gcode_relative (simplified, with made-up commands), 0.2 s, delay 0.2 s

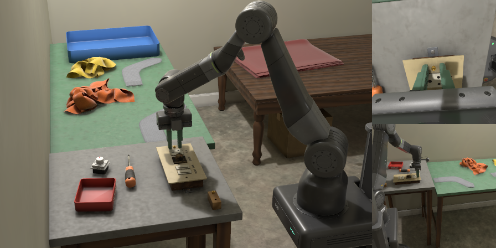R 453 -314 49, 0 -1 -100, -100 0 0, 22. Base. Camera 758 1290 960, -19 -87 -45, -98 22 -1

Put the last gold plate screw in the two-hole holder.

G91 G1 X0.0 Y0.0 Z0.0 A0.0 B0.0 C0.0 S0.0
